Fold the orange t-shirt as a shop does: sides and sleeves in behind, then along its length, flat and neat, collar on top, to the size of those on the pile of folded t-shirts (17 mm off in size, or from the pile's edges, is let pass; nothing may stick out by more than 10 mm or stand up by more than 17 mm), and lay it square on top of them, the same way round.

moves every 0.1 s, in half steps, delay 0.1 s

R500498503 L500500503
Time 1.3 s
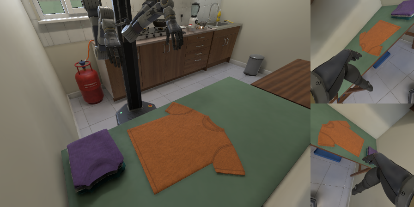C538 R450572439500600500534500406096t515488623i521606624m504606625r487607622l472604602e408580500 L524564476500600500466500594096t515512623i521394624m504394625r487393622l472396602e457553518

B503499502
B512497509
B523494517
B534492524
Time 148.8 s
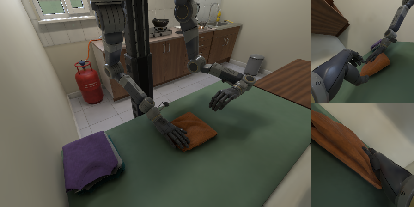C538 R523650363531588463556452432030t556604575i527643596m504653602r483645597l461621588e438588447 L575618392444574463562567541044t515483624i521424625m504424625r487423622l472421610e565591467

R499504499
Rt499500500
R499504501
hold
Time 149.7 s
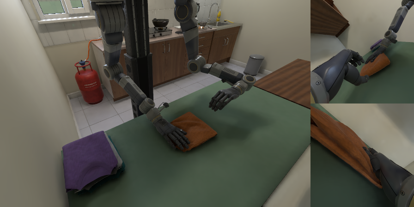C538 R522651362531588463556452432030t555604574i527644596m504653602r483645597l461621588e437589445 L575618392444574463562567541044t515483624i521424625m504424625r487423622l472421610e565590467

hold
Ri500499501
hold
Ri500500499
Ri500499500
hold
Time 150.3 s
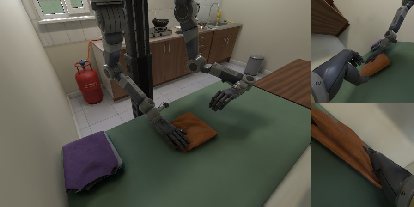C538 R523651362531588463556452432030t556604574i527644597m504653602r483645597l461621587e437589445 L575618392444574463562567541044t515483624i521424625m504424625r487423622l472421610e565590467

hold
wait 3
Ri500500501
Rt499500500
hold
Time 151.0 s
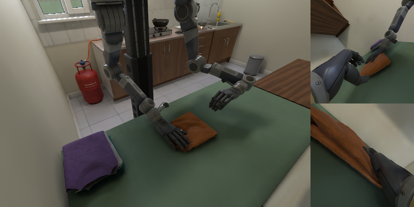C538 R522651362531588463556452432030t556604574i527644596m505653602r483645597l461621587e437589445 L575618392444574463562567541044t515483624i521424625m504424625r487423622l472421610e565590467

hold
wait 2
Rt501500500 L497502500
L496506499
L494510498
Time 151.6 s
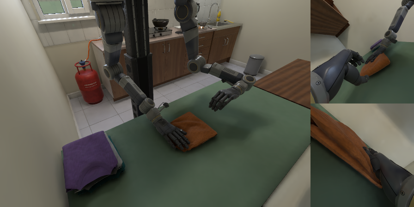C538 R522651362531588463556452432029t555604574i527644597m505653602r483645597l461621587e437589445 L575618392444574463562567541044t515483624i521424625m504424625r487423622l472421610e565591467

L491514498
L490518496499502501500
Ri500499501 L488520495
L487518494
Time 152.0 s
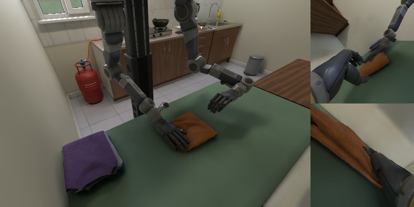C538 R522651362531588463556452432029t556604574i527644597m504653602r483645597l461622587e437589445 L573621391443574463562568540044t515483624i521424625m504424625r487423622l472421610e564590466

L484518494499500501500
L484518494
L485516492
Ri500499500 L485514492499502501500
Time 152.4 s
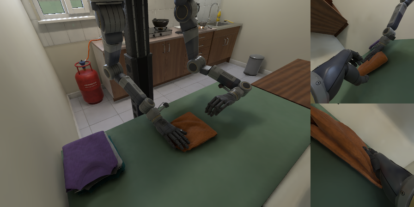C538 R522651362531588463556452432029t556604574i527643597m505653602r483645597l461622587e437589445 L570626390442573462561569540044t515483624i521424625m504424625r487423622l472421610e564590466

Rt499500501 L485512492
L484510491
L481510491
Rt501499500 L481510491
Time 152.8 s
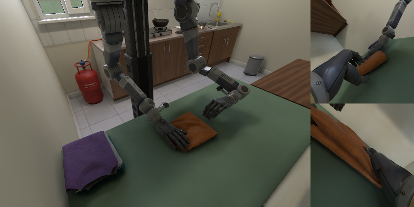C538 R523651362531588463556452432029t556604575i527643597m505653602r483645597l461622587e437589445 L567629388442572463561569539044t515483624i521424625m504424625r487423622l472421610e564590465

Ri500500501 L480508490
Rt500500501 L479506487
L481504488
L480502490
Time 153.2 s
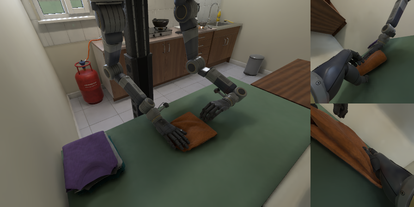C538 R522651362531588463556452432030t556604575i527643597m505653602r483645597l461622587e437589445 L563631385442572463561569539044t515483624i521424625m504424625r487423622l472421610e562591464

Rt500501500 L480500490
L481498488
Rt500500499 L479498487
L479500487
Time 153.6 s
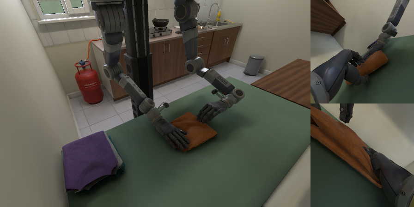C538 R522651363531588463556452432030t557603574i527643597m505653602r483645597l461622587e437589445 L559631383442572463561569539043t515483624i521424625m504424625r487423622l472421610e561591464

Ri500501500 L481500488
Rt497502500 L482500490
Rt498501500 L484500491
Rt498501501 L487500494
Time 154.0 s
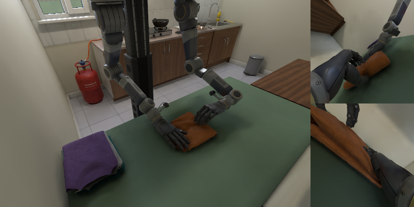C538 R522651363530588463556452432030t557603574i527644596m505653602r483645597l461622587e437589445 L555631380442572463561569539043t515483624i521424625m504424625r487423622l472421610e560591464

Rt501499501l499502498 L491500495
Rt499500501l499501499
Rl499501498
Rt499500500i500499500l500501498 L499498501t501501501
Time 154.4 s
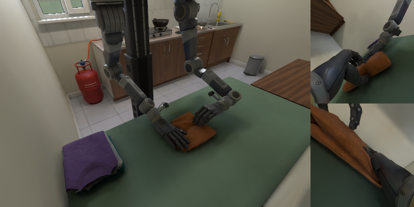C538 R522651362531588463556452432030t556604574i527644596m505653602r483645597l460623585e437589445 L553631379442572463561569539043t515483624i521424625m504424625r487423622l472421610e559591463

Rt500499500
Rt499500500i500499500l500501498 L499500501
Rt501500500
hold
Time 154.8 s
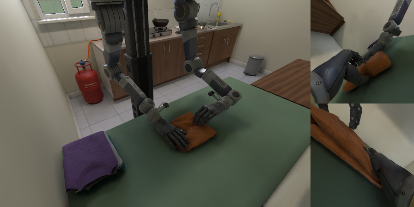C538 R522651362531588463556452432029t554604574i527643596m505653602r483645597l460622587e437589445 L553631379442572462561569539044t515483625i521424625m504424625r487423622l472421610e559591463

hold
Rl499502498 Lt500502500
Rt501499500i500500501
Rl500502497
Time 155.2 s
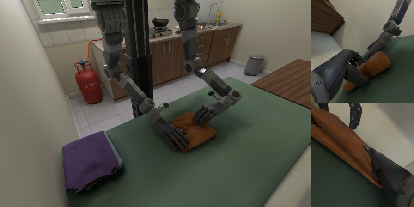C538 R522651362531588463556452432029t556604574i527643596m505653602r483645597l460622587e437589445 L553631379442572462561569539043t515482625i521424625m504424625r487423622l472421610e559591463

Rt500499500l500502497 Lt501502499
Rl500500499
hold
Rt500501500l500499501
Rt499501501
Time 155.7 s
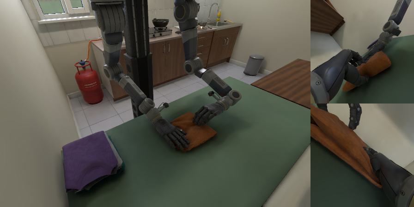C538 R522651362531588463556452432030t555604574i527644597m505653602r483645597l460623585e437589445 L553631379442572463561569539044t515483624i521424625m504424625r487423622l472421610e559591463

Rt500500501
Lt500502501
Rt502499500
hold
Rt501500500 L500500503501500499500
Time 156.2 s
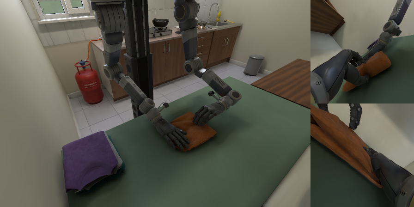C538 R522651362531588463556452432030t556604575i527644597m505653602r483645597l460623585e437589445 L553631379442572463561569539044t515483624i521424625m504424625r487423622l472421610e559591463

L503500503503500497500i500499500m500499500
L506500505502500494500
Rt501500500 L507498507504500493500
Rt499500500 L507498507506500490500
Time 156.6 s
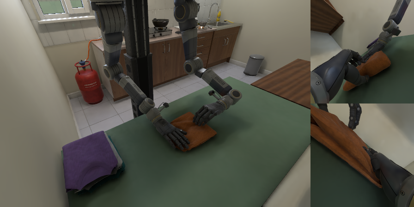C538 R522651362531588463556452432030t557603574i527644597m505653602r483645597l460623585e437589445 L554631379443574464562567540044t515483624i521423625m504423625r487423622l472421610e559592464

L507500507508500488500
Rt498501500 L504500504509500487500t500502500
L500500503509500487500i499500500e502502510
L499500501509500487500
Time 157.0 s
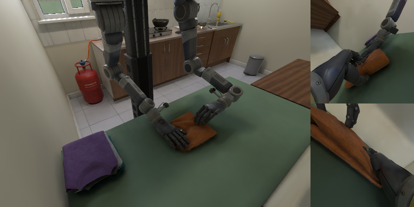C538 R522651362531588463556452432030t556604574i527644597m505653602r483645597l460623585e437589445 L556631381450581468568559543045t515483625i522423625m504423625r487423622l472421610e558592465

Rt499500500i500499500 L499500501509500484500t499500500r500502500l500501500
Rt501499500 L497502500509500484500t500495500i500502500m500501500r500506500l500505500
Rt500499500 L497502500509500487500t501490499i500505500m500502500
L497500500509500487500t501487498i500506499m500503499
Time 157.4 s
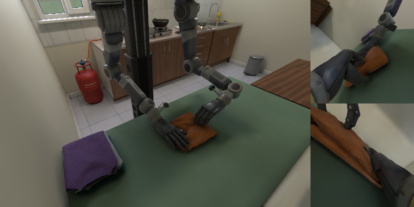C538 R522651362531588463556452432029t555604574i527643597m505653602r483645597l460623585e437589445 L556632381460588474574548547045t515483625i521423625m504423625r487425622l472423610e558592467

L497500500510500485500t500502500i500499500m500501500r500496500l500497500
Rt500500501i500500501 L499502499509500484500
L499502499508500485500r500497500
L497502500509500487500i500499500
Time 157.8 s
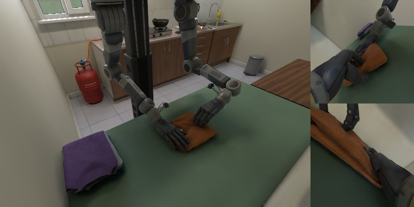C538 R522651362531588463556452432029t554604574i527643596m505653602r483645597l460623585e438589445 L556633381470593481579536550038t515479624i521425625m504425625r487425622l472423610e558593467

Rt501500500 L497504500509500487500
L497504500509500487500
L497502500508500488500i500501500
L497500500505500491500
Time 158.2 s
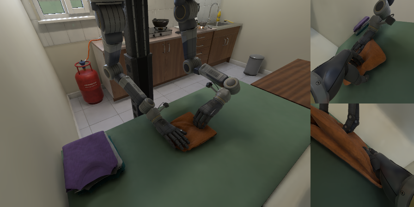C538 R522651362531588463556452432029t556604574i527643597m505653602r483645597l460623585e437589445 L556634381480597488582524552041t515481624i521424625m504425625r487424622l472422610e558592466

L500500500502500494500
hold
L499500501
hold
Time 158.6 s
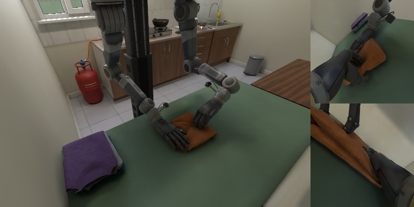C538 R522651362531588463556452432029t556604574i527643597m505653602r483645597l460623585e437589445 L557634381484598490583519553041t515481624i521425625m504425625r487424622l472422610e558592466

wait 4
Ri500500499
hold
Rt499500500
Ri500500501 Lm501501500
hold
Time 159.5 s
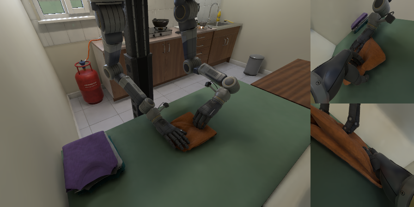C538 R522651362531588463556452432029t556604574i527644596m505653602r483645597l460623585e437589445 L556634381484598490583519553041t515481624i521425625m504425625r487424622l472422610e558592466

hold
hold
hold
Rt501500501 L499500501501500499500m499500500
hold
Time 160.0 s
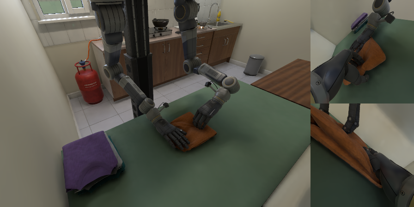C538 R522651362531588463556452432029t555604574i527644597m505653602r483645597l460623585e438589445 L556634381484598490583519553041t515481624i521425625m505425625r487424622l472422610e558592466

L497500500501500496500
Rt501499500 L497502500502500494500
Rt500499500 L497502500505500494500
Rt501500500 L499500499505500494500
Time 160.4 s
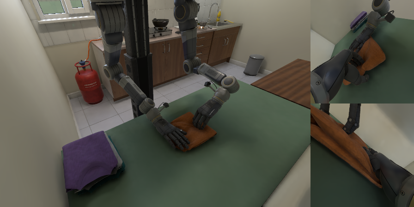C538 R522651362531588463556452432030t556604575i527644597m505653602r483645597l460623585e437589445 L556635381487599491583516553041t515481624i521425625m504425625r487424622l472422610e558592466

Rt501500500i500499500 L497500500502500494500m500501500r501501500
Rt500501500 L499502501502500494500
Rt499500500 L499502501504500496500
hold
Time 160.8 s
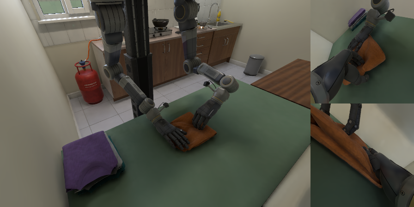C538 R522651362531588463556452432030t557604574i527643597m505653602r483645597l460623585e437589445 L556635381492599494584510554041t515481624i521425625m504425625r488425622l472422610e558592466

Rt499500500i500500501 L499502501501500499500
Rt498501500
Lm501501501
hold
